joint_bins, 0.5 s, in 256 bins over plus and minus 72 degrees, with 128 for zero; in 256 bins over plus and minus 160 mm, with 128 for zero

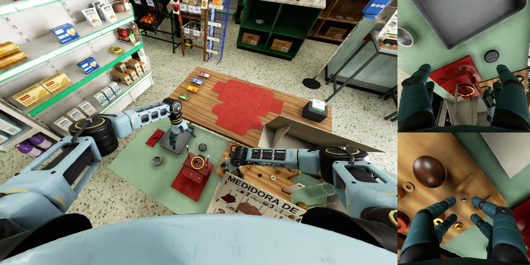R joints 49 41 -103 89 -133 50 142, 375 -189 32, 9 3 -100, -28 96 0, 26, tips 19 -21 131, 19 21 131, -19 21 131, -19 -21 131. L joints 66 14 -94 53 -88 73 -21, 500 77 158, -22 -14 -97, 53 -85 0, 112, tips 19 66 131, 19 -66 131, -19 -66 131, -19 66 131. Torso joints 873. Base. Camera 125 -2 800, 55 -1 -84, -2 -100 0

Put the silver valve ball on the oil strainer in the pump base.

127 127 128 127 128 127 128 60 128 128 128 128 128 128 128 128 128 128 128 128 128 128 128 128 128 128 128 255 128 128 128 128 128 128 128 128 128 128 128 128 128 128 128 128
